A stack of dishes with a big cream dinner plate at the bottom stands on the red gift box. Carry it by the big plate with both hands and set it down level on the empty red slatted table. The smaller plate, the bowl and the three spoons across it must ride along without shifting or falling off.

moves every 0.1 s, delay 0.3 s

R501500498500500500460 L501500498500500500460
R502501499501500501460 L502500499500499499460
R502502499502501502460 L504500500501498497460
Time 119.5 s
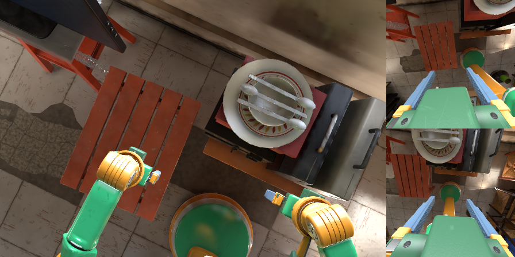C586 R551691222500600500590500457080e566649177 L469705241501600500591499457080e449655195

R505502500504502504465 L509501502502497494465
R508503502506503506500e524494491 L514502503502495491500
R510504504508504508500e532496490 L518501506503493488500
R512505506509504510500e535498488 L521501509504492486500
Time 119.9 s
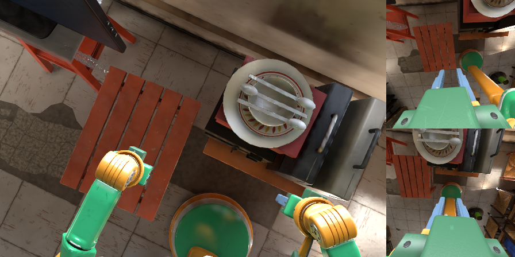C586 R551691223498600502590503457019e567649176 L470705241504600501591497459020e448655195

R513505508510504511500e535501487 L522501510504491484500
R513504509510504511500e532504487 L521501511504491484500
R512503508510505511500 L521500513505491484500
R512503509510505511500 L521499514505491484500
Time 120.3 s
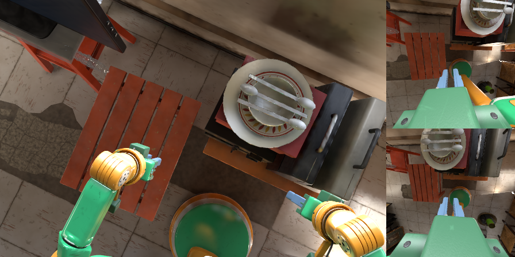C586 R556694226485598515586521453013e581646171 L478705245522597507593481469013e446658195

R513503510510505510500 L520498515504491484500
R514503511510505510500 L520498516504491484500
R515502512510504511500 L521497517505491485500
R515502512510504511500 L520496518505491485500
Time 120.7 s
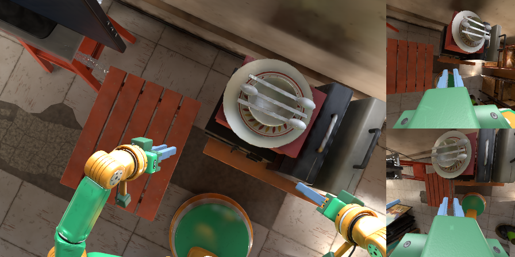C586 R561695231469590531577542452013e594648165 L487705251544588517589460480013e442664195

R515501513510505510500 L520495520504491484500
R515500514510505510500 L519495521504491484500
R515500515510505511500 L518495522505491484500e498510505
R515500515511505511500 L519493523505491484500
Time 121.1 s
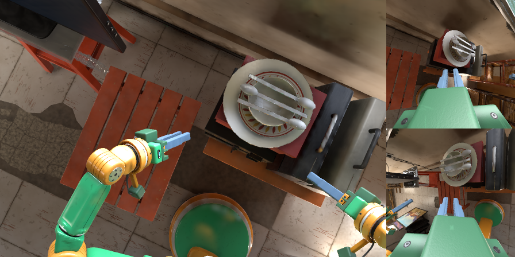C586 R567697237458578546565561455013e605654161 L495704260560574529580441488013e439670197

R515500515510505511500 L519493525505491485500
R516499516510505511500 L518492526505490484500
R517498517510505511500 L518492527505490484500
R517498517510505510500 L518491527505491485500e505514516
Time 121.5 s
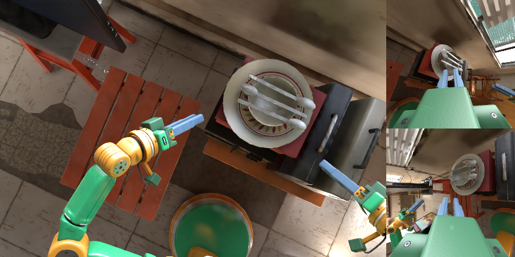C586 R574697244449562560550578462013e612662158 L504702271571556542564424494013e438675200

R516498517510505510500 L515491526504492485500e507507515
R514498515509504509500 L513491524504492486500e508500513
R511498511507503507500 L510493519504493490500e508499512
R508498507505503504500 L506496512503496494500
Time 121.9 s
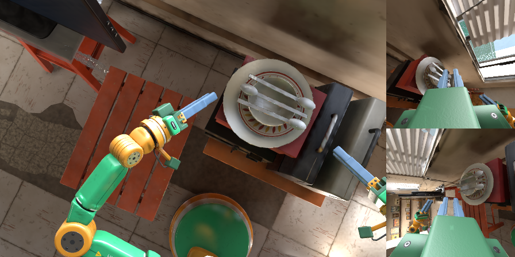C586 R581696252445544571534589471013e618671158 L511698283576536555545411497013e439681206

R504499502502502502500 L502498505502498497500
hold
L500499498
L500499498500500500500
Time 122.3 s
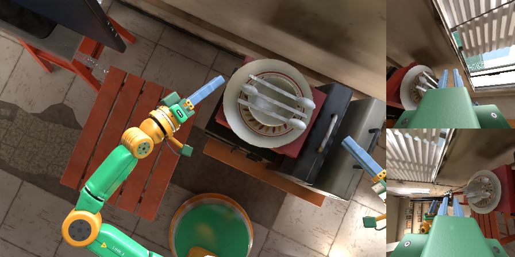C586 R585696257445533577524594477013e619678160 L515696291575524562533406496013e442682210

hold
hold
R500500499
L500499497
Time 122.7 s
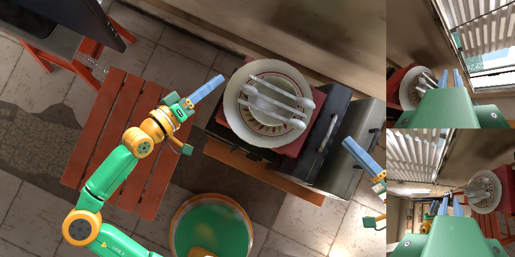C586 R585696257445532577524594477013e619678160 L515696292575523562533406496013e442682211

L500498495
hold
hold
hold
L500501497
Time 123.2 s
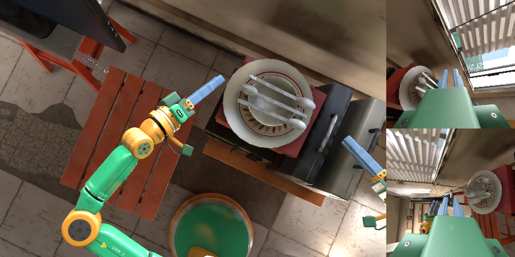C586 R585696257445532577524594477013e619678160 L515695291575523562533406496013e442682211

R500504499e499503501 L500504497e500504500
R500509498e499508501 L500508498e501509501
R500513498e500514501 L500513498e501514501
R500518499e500519501 L500518498e500517501
R500522499e500521501 L500522498e500520501
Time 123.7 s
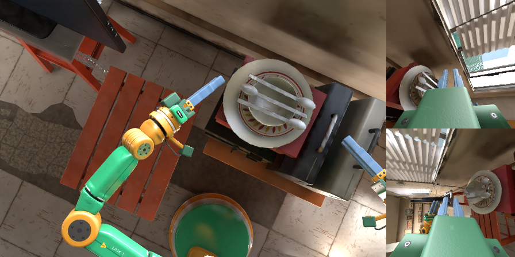C586 R585697257445532577524594477013e619678160 L515696291575523562533406496013e442682210

R500523498e500522501 L500523498e500521501
R500522498e500521501 L500521498e500520500
R501520499e500520501 L500519497e500519500
R501518499e500519501 L500517497e500518500
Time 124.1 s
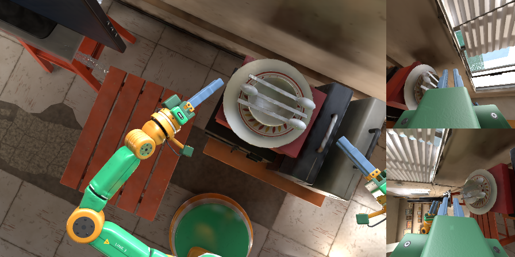C586 R585705257445532577524594477013e619686160 L515704291575523562533406496013e442690210

R500517498e499518501 L500516498e501517501
R500518498e499519501 L500518498e501518501
R500520499e500521501 L500520498e501520500
R500520499e500521501 L500520498e500520500
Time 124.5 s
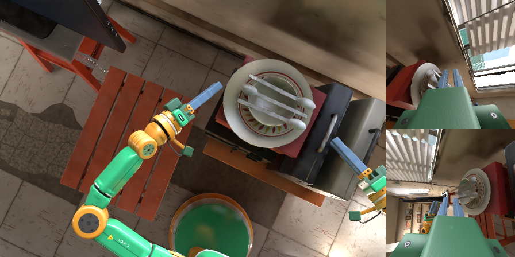C586 R585714257445532577524594477013e620695160 L515713291575523562533406496013e442699210

R500518498e500519501 L500518498e500518500
R500518498e500518501 L500517498e500517500
R500516499e499517501 L500516498e501516500
R500518499e499519501 L499518498e501518500
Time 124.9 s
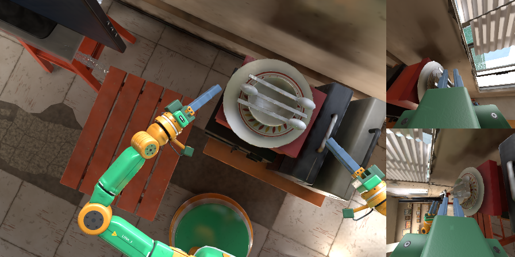C586 R585722257445532577524594477013e620703160 L515722291575523562533406496013e442708211

R500520499e500522501 L500519498e500521500
R500519499e500520501 L500518498e500520500
R500519498e500519501 L500519498e500518500
R500519498e500519501 L500519498e500518500
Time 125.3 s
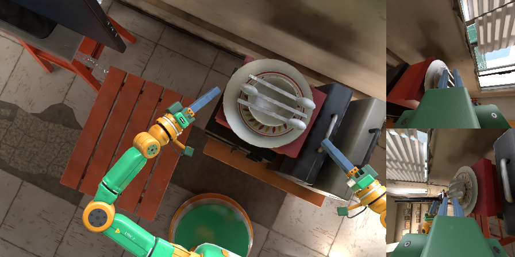C586 R585730257445532577524594477013e619711160 L515730291575523562533406496013e442715210

R500517499e499518501 L500517498e500517500
R500518499e499519501 L500517498e500518500
R500520499e500521501 L500519498e500520500
R500519499e500520501 L500518498e500519500
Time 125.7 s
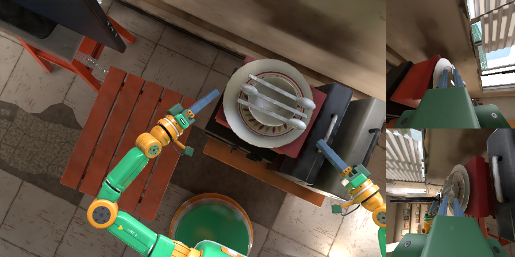C586 R585739257445532577524594477013e620720160 L515739291575523562533406496013e442724211

R500517498e500518501 L500517498e500517500
R500516498e500517501 L500516498e500517500
R500514499e499516501 L500514498e501515500
R500510499e498513501 L500509498e501512500
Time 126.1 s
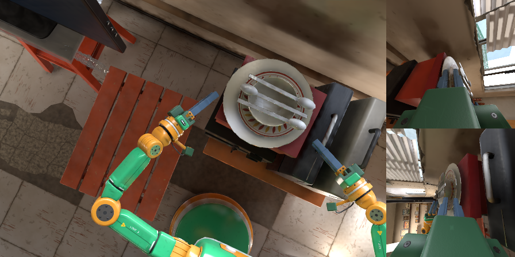C586 R585747257445532577524594477013e620729160 L515747291575523562533406496013e442733211

L500504498e501506500
Le500501500
hold
hold
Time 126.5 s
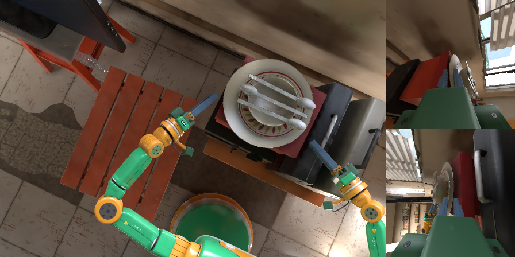C586 R585754257445532577524594477013e619735160 L515753291575523562533406496013e442739210

hold
R498503501 L502501499
R495505504 L506502499
R492507508 L510504499
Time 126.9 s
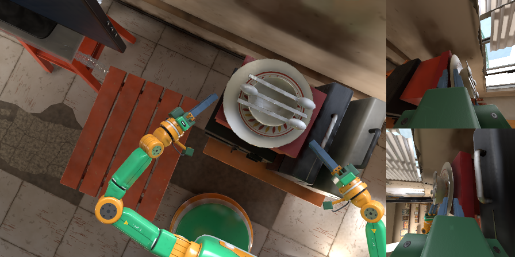C586 R585753257445532577524594477013e619735160 L515753291575523562533406496013e442740210

R490508510 L513504498
R489507511 L514504498
R489504509 L514502497
R491502508 L512501496
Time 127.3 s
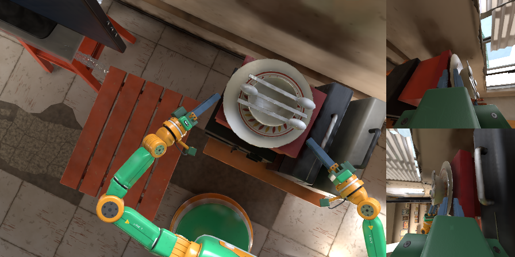C586 R583755260445532577524594477013e619736163 L517754291575523562533406496013e443738212

R492502506 L510500496
R494501504 L508500497
R497500502 L505500497
R498500500
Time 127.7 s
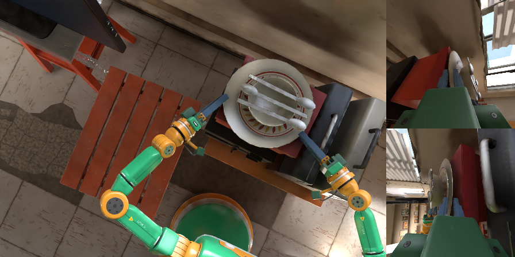C586 R578758264445533577524594477013e616737167 L524756291575523562533406496013e446735214

L501499498
hold
hold
hold
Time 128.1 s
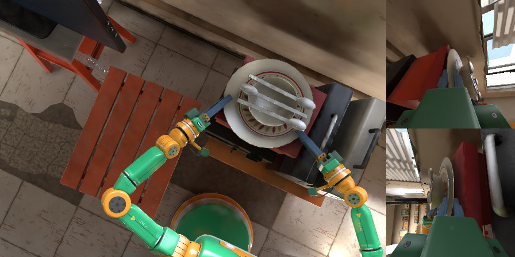C586 R576758266445532577524594477013e615737169 L526756290575523562533406496013e448734215

hold
L500500499
R501499498
hold
R500500498
hold
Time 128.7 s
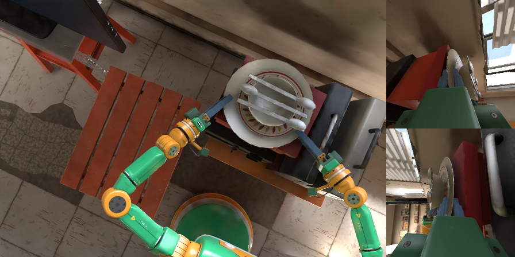C586 R576758266445532577524594477013e615737169 L526756291575523562533406496013e448734215

hold
R500500499501500500487 L500499499500500500487
hold
L500499498
R499498498500500500500
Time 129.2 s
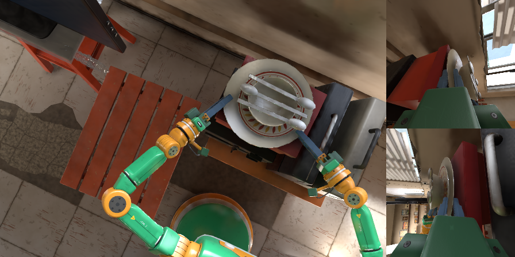C586 R576758266445532577524594477013e616737169 L526756291575523562533406496013e448734215

R499497498 L500497497501500500500
R499496498 L500496497
R499494498502500499500 L501494497502500500500
R499492498 L500491497
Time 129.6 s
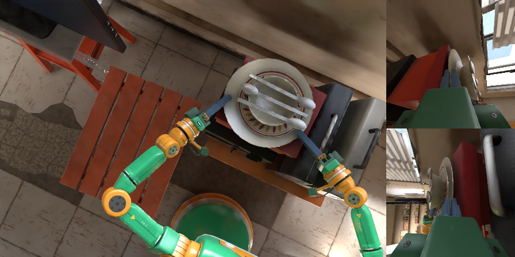C586 R577758266445532577523595477004e616737169 L526757291575523562532405497003e447734215

R499489498 L500489497
R499488498 L501487497503500500500
R499489498503500499500 L501488497
R499490498 L500490497
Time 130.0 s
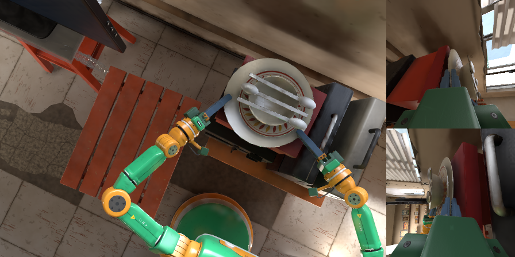C586 R577757266445532577523595477004e616736168 L526756291575523562532405497003e447734215

R499492498 L500492497
hold
hold
hold
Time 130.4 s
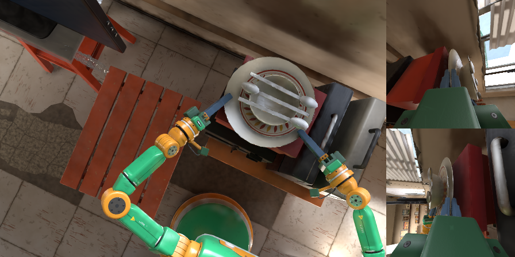C586 R577754266445532577524595478004e615735168 L526752291575522562532405496003e447732214

R497497498501499499500 L498497496502499500500
R494496497 L494496494
R488496496502498499500 L488495492502498500500
R485496495502497499500 L484495490502497500500
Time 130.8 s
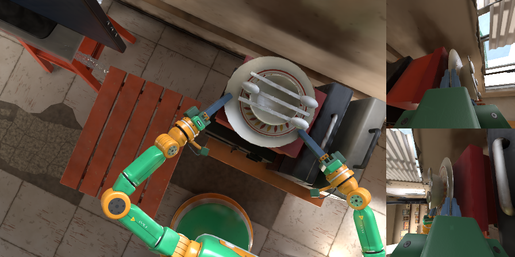C586 R576753266445531577524595478004e615734168 L526751291575522562532405496003e448732214

R483496495501496499500 L482495489501497500500
R482495495501496499500 L481495489501497500500
R482496494 L481495489502497500500
R483496494502497500500 L482496489502497500500
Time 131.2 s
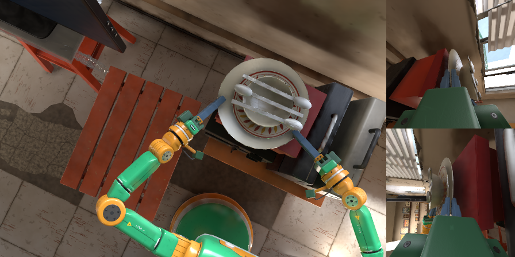C586 R571753265443532576525595479004e615734169 L520751288573522565532405497003e445731210

R483496494501496500500 L482496489502497500500
R482497494501496499500 L481496490501497500500
R482497494501496499500 L481496490502497500500
R482496494501496499500e494496506 L481496490502497500500
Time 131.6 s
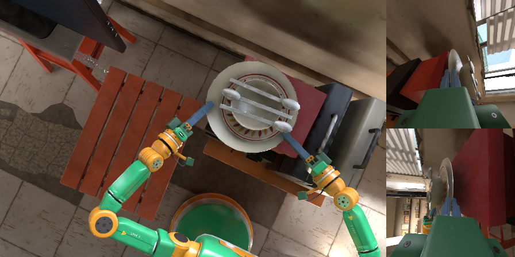C586 R564752264440531573525595480004e614732170 L511750284570522568532405498003e440731202

R482496494501496500500e494495505 L482496490502497500500
R482496494 L481496490502497500500
R482496493501497500500 L482496490501497500500
R482497494501496499500 L482497490502497500500e495510486
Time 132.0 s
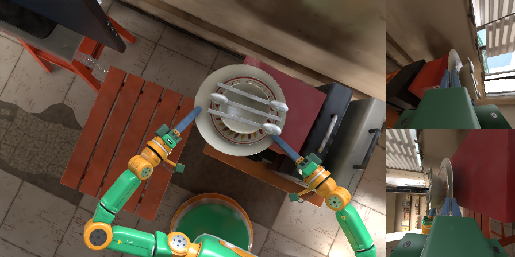C586 R556751262437532571526595481004e612730171 L503749280567522571532405499003e436733194

R482497494501496499500 L482497491502497500500e495512487
R482497494501497500500 L482497491
R482498494502497500500 L482497491502497500500
R482498494502496500500 L482497491502497500500
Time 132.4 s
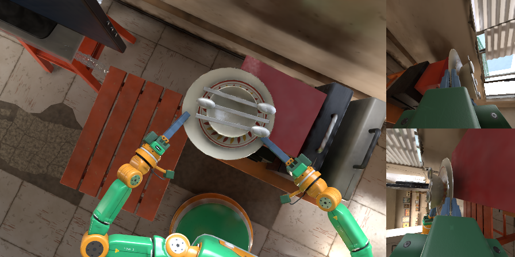C586 R548750260434532568527595482004e609727172 L494749276564522573532405501003e434736186

R482498494501496499500 L482497491501497500500
R481498494501496499500 L482498491501497500500e499510489
R481498493501496500500 L482498491502497500500
R481498493501496500500 L482498491502497500500
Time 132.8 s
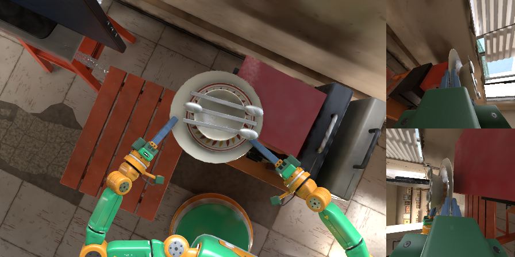C586 R540750259432531566527595484004e607726174 L485748273562522575532405502003e433740179

R481498494501496500500 L482497492
R481499494501496500500 L482498492502497500500e500513492
R481500494 L482499492501497500500
R481499494501496500500 L482499492502497500500
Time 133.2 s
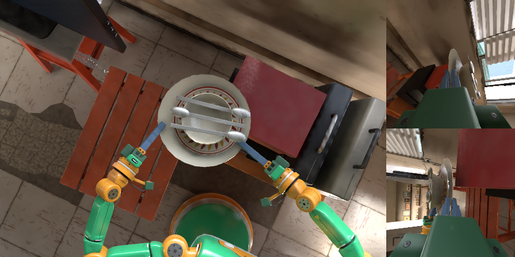C586 R532750257429531563528595484004e603724177 L477749269559522578532405503003e433744173

R481499494502496499500 L482499492502497500500e500510493
R481500494502496500500e494501505 L483499492e501513495
R481501494501496500500 L483500493501497500500e501510497
R481501495501496500500 L483500493501497500500e502508494
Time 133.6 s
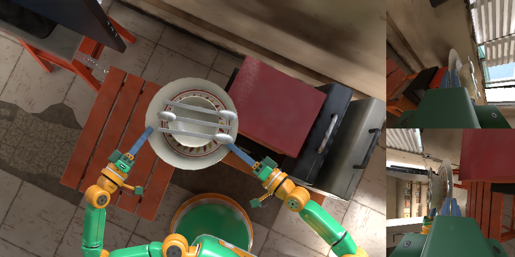C586 R523751256427531561529595485004e599723180 L468749266556522580531405504003e433748169

R480501495501496500500 L482500493502497500500e502512495
R480502494 L482501493e501511499
R480502495501496500500 L482502493501498500500e501511499
R481502496 L483501494502497501500
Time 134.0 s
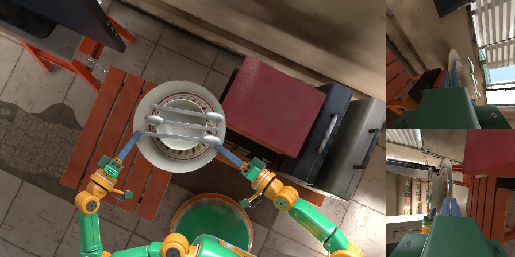C586 R515751255425531559529595487004e595722182 L459750263554522581532405505003e434753166

R481503495502496500500 L483502494502497501500
R481503495 L483503494502497500500
R481504496501496499500 L483504495
R481505496501496500500 L483505495501497500500
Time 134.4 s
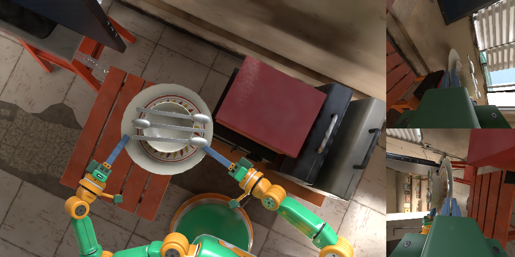C586 R506754254423531556529595487004e589723185 L450752260551522583532405506003e434757165

R481506496 L483506495
R481506497501497500500 L484506496501498501500
R482507498501496500500 L484507497501497501500
R482508498 L485508497
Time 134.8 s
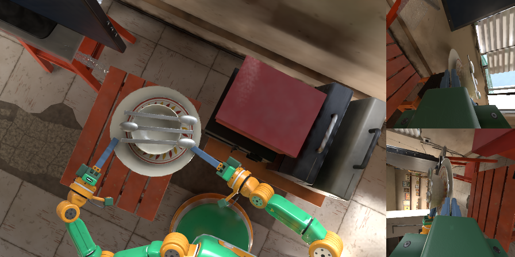C586 R498757253422531554530595488004e584724188 L441755258549522584531405507003e435759164

R482509498502497500500 L485509498502498501500
R483510499502497500500 L486510499502498501500
R484511500501497500500 L487511500501498501500
R485512500 L488511500501498501500
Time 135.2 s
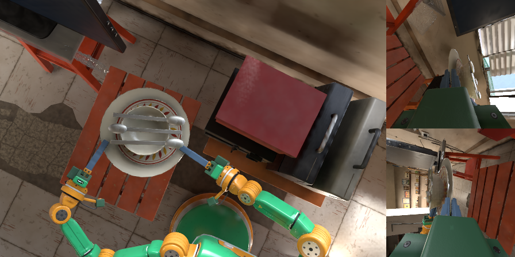C586 R490761254421532552531595489004e577727191 L433759257547522586531405508003e435760165

R486513500501497501500 L489512500
R487512500 L491511501
R491508500 L495508502501499501500
R495504499 L499504501
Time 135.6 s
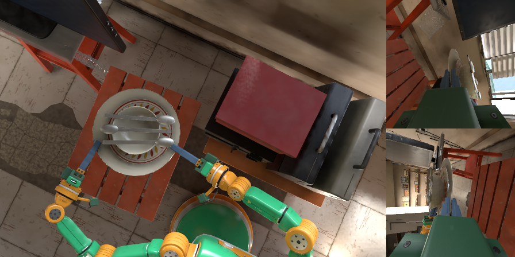C586 R483767255419532550531595490004e571733194 L426766257545522587530405508003e435762168

R498501497 L501500500
hold
R499498497 L503497499
hold
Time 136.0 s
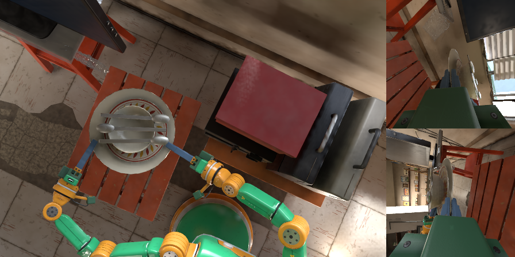C586 R480771256419532549531595490004e568738196 L423770258544522587530405509003e434764171

hold
R500498497
R500500497 L504499499
R500503497e497508501 L503502499e500506501
R499507497e497512500 L503506500e500510501
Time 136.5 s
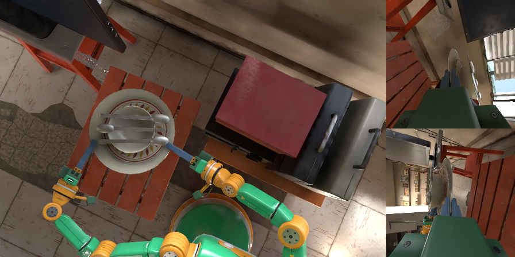C586 R479771256419532549531595490004e567738196 L422770258544522587530405509003e434764171

R499511497e497516500 L503510500e500514502
R500515497e498520501 L504514499e500518501
R500518497e498523501 L504517499e500521501
R500521497e498526501 L503520499e500523502
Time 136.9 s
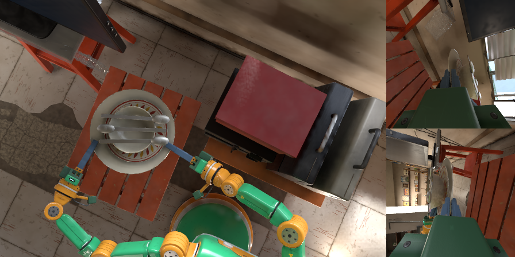C586 R479774256419532549531595489004e567741196 L422773258544522587530405509003e434766171

R499524497e498528501 L503523500e501525502
R500523497e498527501 L503522500e501524502
R500519497e498524501 L503518499e500522501
R500518497502498500500e498524500 L503517499e500522501
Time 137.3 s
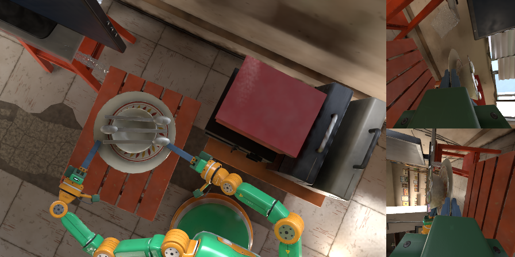C586 R479784256419532549531595490004e567750196 L422783258543522587530405509003e434774170

R500519497e497524500 L503517499e500523501
R500519498e498524500 L503518500e500523502
R500521498e498525501 L503520500e500524502
R500519497e498524500 L503518499e500523502
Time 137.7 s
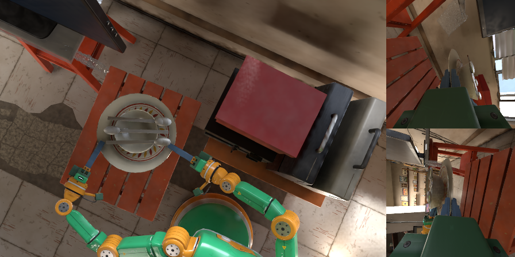C586 R479794256419532549531595490004e567760196 L422793258543522587530405509003e435784170

R500518497e498523500 L503517499e500522501
R500519497e498523500 L503518499e500523502
R499521497e498525501 L503519500e500523502
R499521498e498525501 L503520500e500522502
